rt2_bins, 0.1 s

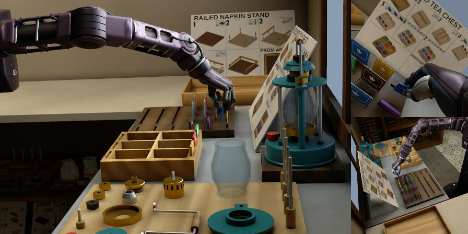R 684 -176 897, 3 10 -100, 98 -22 1, 1, tips 13 32 104, 21 44 106, 5 47 105, -8 33 52, -17 33 47. Base. Camera 402 -1701 1263, 10 97 -24, 99 -12 -6

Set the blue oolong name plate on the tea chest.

0 111 121 132 126 128 127 255 128 128 128 128 128 128 128 128 128 128 128 127 128 128 128 128 128 128
